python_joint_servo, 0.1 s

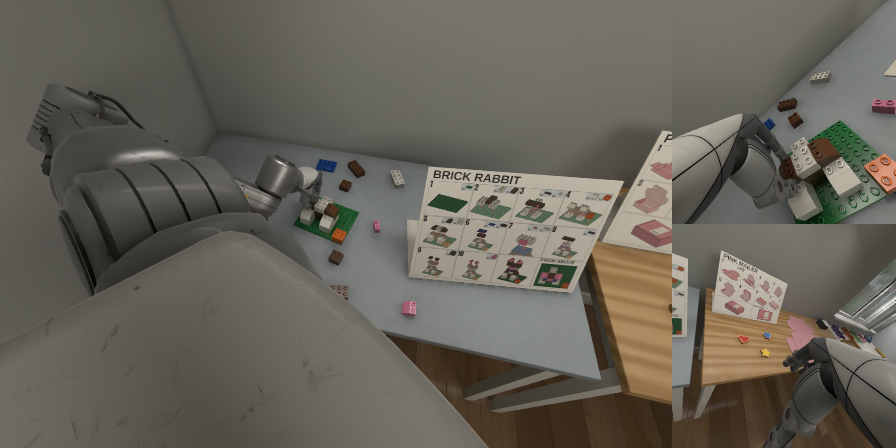R joints 23 46 -4 125 40 -100 34, 588 -382 355, 0 0 -100, 100 -2 0, 104, tips 9 -10 133, 25 112 135, 7 113 135, -11 113 131. L joints -24 75 -30 111 -3 -42 100, 365 568 65, 1 1 -100, -85 -52 -1, 14, tips 15 -29 134, 18 -71 135, 7 -49 68, -11 -47 60. Torso joints 829. Base. Head 55 55. Camera 93 58 767, 33 47 -82, 82 -57 0
right.servo_j([0.401, 0.811, -0.066, 2.185, 0.702, -1.738, 0.590])
right.gripper.move(0.104)
right.move_thumb(0.009, -0.010, 0.133)
right.move_index(0.025, 0.112, 0.135)
right.move_middle(0.007, 0.113, 0.135)
right.move_ring(-0.011, 0.113, 0.131)
left.servo_j([-0.421, 1.310, -0.528, 1.930, -0.049, -0.726, 1.743])
left.gripper.move(0.014)
left.move_thumb(0.015, -0.029, 0.134)
left.move_index(0.018, -0.071, 0.135)
left.move_middle(0.007, -0.049, 0.068)
left.move_ring(-0.011, -0.047, 0.060)
torso.move(0.829)
base.move(0.000, 0.000, 0.000)
head.move(0.959, 0.961)

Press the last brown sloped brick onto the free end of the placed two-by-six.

right.servo_j([0.403, 0.811, -0.066, 2.185, 0.704, -1.740, 0.591])
left.servo_j([-0.420, 1.306, -0.528, 1.929, -0.051, -0.726, 1.743])
left.gripper.move(0.000)
left.move_thumb(0.017, -0.054, 0.126)
left.move_index(0.021, -0.047, 0.127)
left.move_middle(0.007, -0.048, 0.068)
